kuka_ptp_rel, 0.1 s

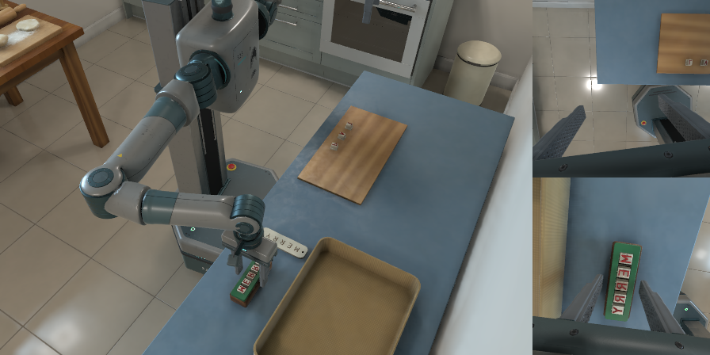R joints 98 95 -96 109 -90 92 -68, 399 -619 842, -1 0 -100, -99 13 1, 64. L joints -13 134 32 114 134 -83 39, 448 341 1113, 0 0 -100, 0 -100 0, 128. Torso joints 579. Base. Camera 678 -1167 1890, -26 62 -74, 93 37 -1

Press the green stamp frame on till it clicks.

R: PTP_REL {A1 0.65, A2 -0.09, A3 1.22, A4 0.00, A5 0.57, A6 1.78, A7 0.12}
